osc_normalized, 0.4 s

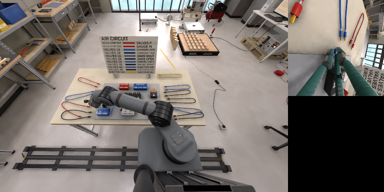R 536 622 13, 64 36 -68, 22 76 61, 15. Base. Head 0 57. Camera 9 168 817, 54 0 -84, 0 -100 0

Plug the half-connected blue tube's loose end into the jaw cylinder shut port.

[-0.007, 0.024, 0.121, 0.000, 0.000, 0.000, 1.00, 0.000, 0.000, 0.000, 0.000, 0.000]
